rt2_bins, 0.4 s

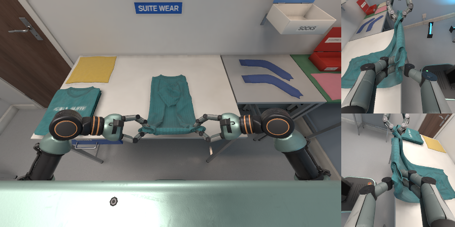R 336 -107 1025, 18 80 -57, 94 2 33, 2, tips 0 -9 143, 12 9 145, -12 12 146. L 334 99 1025, 20 -80 -56, -94 0 -33, 1, tips 0 9 143, 12 -9 145, -12 -11 146. Base. Head 0 58. Camera 120 0 1480, 53 0 -85, 0 -100 0

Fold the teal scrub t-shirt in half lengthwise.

0 147 128 141 131 148 118 255 128 128 128 128 128 128 128 128 128 147 128 142 125 148 138 255 128 128 128 128 128 128 128 128 128 128 128 128 128 128
